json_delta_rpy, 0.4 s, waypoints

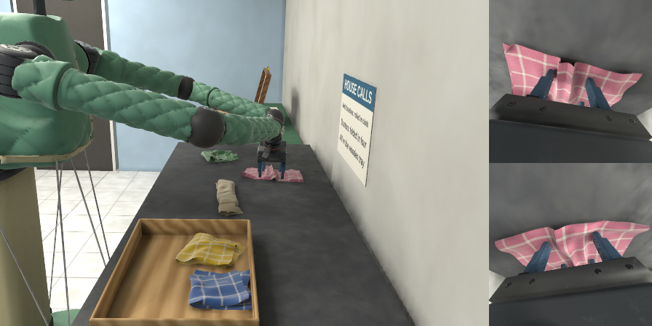R 832 234 866, 2 24 -97, -100 9 0, 80. L 839 317 866, -2 -24 -97, 100 -9 0, 60. Base. Camera 720 -1458 1431, 0 96 -29, 100 0 2

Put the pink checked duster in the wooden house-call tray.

{"right": {"position": {"x": 2.9, "y": -0.3, "z": -1.9}, "grip": 0.54}, "left": {"position": {"x": 3.2, "y": 0.3, "z": -3.0}, "rotation": {"roll": 0.3, "pitch": -0.2, "yaw": 0.0}, "grip": 0.37}}
